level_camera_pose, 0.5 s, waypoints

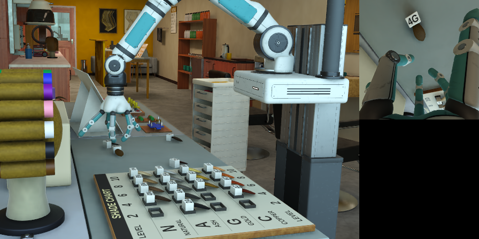R -218 348 1524, 0 100 -1, 55 -1 -83, 46, tips 0 -31 147, 111 -36 131, 18 25 147, -18 25 147, -112 -37 129. Base. Camera 433, 0 18 98, 100 -2 0
R446587631500600499555499417046t500500500i500500500m500500500r500500500l500500500 B500500500

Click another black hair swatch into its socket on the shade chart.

R432591673500600500564500423046i502499499m500500499
